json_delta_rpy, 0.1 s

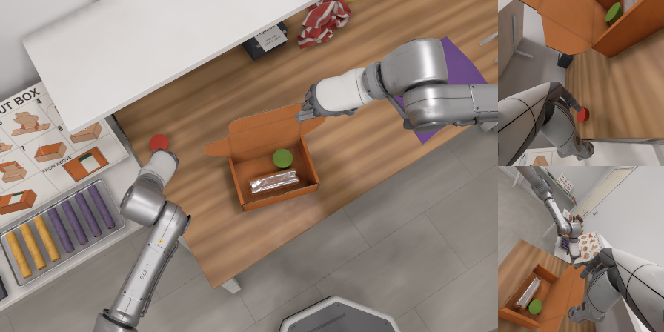R 620 -97 336, 24 8 -97, 26 96 14, 40, tips 12 12 134, 16 90 136, 7 47 80, -11 43 71. L 756 268 81, 39 29 -87, -57 82 2, 44, tips 12 -9 134, 16 -92 135, 7 -47 80, -11 -43 71. Base. Camera 326 170 1136, 30 -11 -95, -42 -91 -3

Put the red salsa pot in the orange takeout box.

{"right": {"position": {"x": 0.1, "y": 1.5, "z": 0.1}, "rotation": {"roll": -0.1, "pitch": 0.0, "yaw": 0.0}}, "left": {"position": {"x": -0.1, "y": 1.2, "z": -0.8}, "rotation": {"roll": -0.2, "pitch": 0.0, "yaw": 0.0}}, "base": {"forward": 5.6, "left": 23.8, "turn_left": -2.4}}
